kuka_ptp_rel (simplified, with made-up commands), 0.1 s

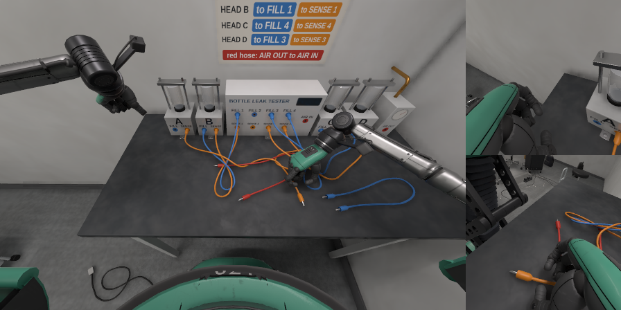R joints 44 56 -52 94 106 -90 -62, 359 -220 882, -37 -6 -93, -14 99 -1, 14, tips 17 27 106, 17 67 108, 7 44 74, -10 40 66, -22 39 59. L joints 107 65 -103 114 55 -83 111, 531 298 1048, 21 -16 -96, -58 -82 1, 14, tips 17 -27 106, 17 -67 107, 7 -44 74, -10 -40 66, -21 -39 60. Torso joints 301. Base. Head 0 47. Camera 109 0 1351, 63 0 -78, 0 -100 0

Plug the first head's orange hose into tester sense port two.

R: PTP_REL {A1 0.05, A2 -0.14, A3 -0.05, A4 -0.21, A5 -0.07, A6 -0.02, A7 -0.08}
R: GRIP(13.4)
L: GRIP(14.0)
